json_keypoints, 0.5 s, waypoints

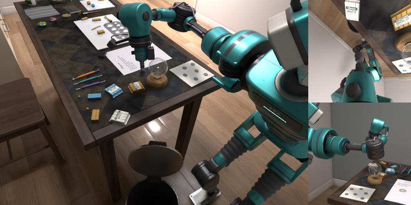R 321 -347 909, 6 30 -95, -47 -83 -29, 40. Camera 615 122 1330, -42 -57 -70, -83 55 5
{"arm": {"points": [313.8, -383.1, 1022.9, 335.5, -322.3, 917.4, 307.1, -372.1, 899.9]}}

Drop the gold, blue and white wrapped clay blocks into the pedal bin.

{"arm": {"points": [412.8, -345.0, 939.1, 433.0, -318.6, 820.0, 390.9, -361.3, 818.5]}}
